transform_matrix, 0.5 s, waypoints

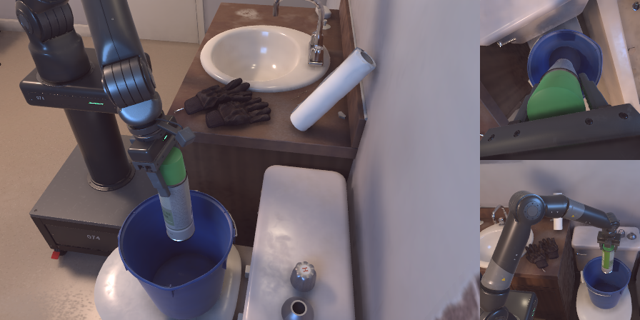R 496 482 463, 3 21 -98, 99 -16 -1, 65. Camera 992 699 1023, -71 -11 -70, -15 99 0
matrix: 0.154 0.988 0.028 0.496 0.965 -0.156 0.211 0.482 0.213 -0.006 -0.977 0.463; gripper: 0.065

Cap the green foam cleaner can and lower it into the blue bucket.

matrix: 0.155 0.988 0.026 0.496 0.965 -0.157 0.210 0.481 0.211 -0.007 -0.977 0.259; gripper: 0.058
